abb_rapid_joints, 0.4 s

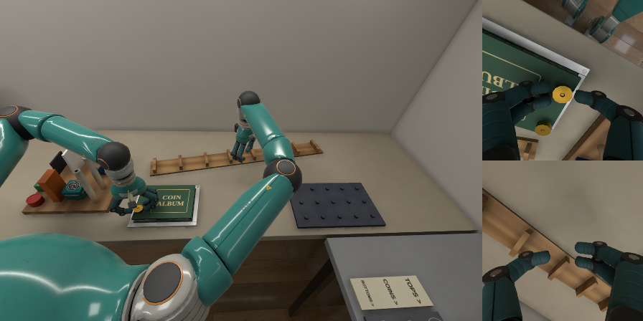R joints 114 63 -69 66 -87 98 53, 639 -288 74, 1 0 -100, -92 40 -1, 33, tips 0 -26 129, 12 24 131, -12 25 131. L joints 124 46 -76 124 -81 86 -130, 352 13 35, -1 0 -100, -56 83 0, 31, tips 0 25 129, 12 -24 131, -12 -23 131. Torso joints 348. Base. Camera -2 -337 651, 73 7 -68, 15 -99 6
T_ROB_R: MoveAbsJ [114.2,63.4,-69.1,66.4,-86.8,97.7,52.8], vmax, fine, tool0;
T_ROB_R: g_MoveTo 33.0;
T_ROB_R: Set_thumb [0.0,-25.6,129.0];
T_ROB_R: Set_index [11.5,24.3,130.7];
T_ROB_R: Set_middle [-11.5,24.6,130.5];
T_ROB_L: MoveAbsJ [123.7,45.8,-76.5,124.5,-80.8,85.8,-130.2], vmax, fine, tool0;
T_ROB_L: g_MoveTo 31.1;
T_ROB_L: Set_thumb [0.0,24.7,129.2];
T_ROB_L: Set_index [11.5,-23.7,130.8];
T_ROB_L: Set_middle [-11.5,-23.2,130.7];
Set_torso [348.4];
Set_base [0.0,0.0,0.0];

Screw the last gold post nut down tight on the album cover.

T_ROB_R: MoveAbsJ [113.9,63.3,-69.1,66.3,-86.9,97.5,52.7], vmax, fine, tool0;
T_ROB_R: g_MoveTo 32.8;
T_ROB_R: Set_index [11.5,24.4,130.6];
T_ROB_R: Set_middle [-11.5,24.3,130.4];
T_ROB_L: MoveAbsJ [125.4,46.0,-78.9,124.4,-80.2,83.8,-78.9], vmax, fine, tool0;
T_ROB_L: g_MoveTo 31.4;
T_ROB_L: Set_thumb [0.0,24.9,129.7];
T_ROB_L: Set_index [11.5,-24.3,130.7];
T_ROB_L: Set_middle [-11.5,-22.8,130.6];
Set_torso [350.4];
